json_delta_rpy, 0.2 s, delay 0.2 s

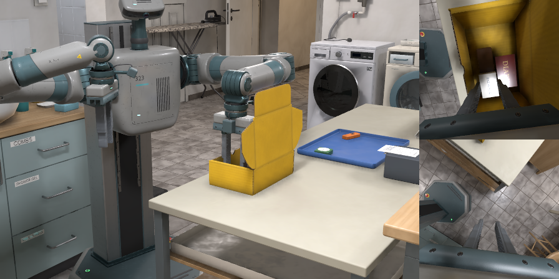R 411 -368 142, 0 0 -100, 64 -77 0, 35. L 622 -65 40, -1 0 -100, 98 21 -1, 47. Base. Camera 1721 -1120 570, -73 63 -28, 66 75 0

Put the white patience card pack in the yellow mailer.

{"left": {"position": {"x": 0.1, "y": -0.4, "z": -0.3}, "grip": 0.49}}
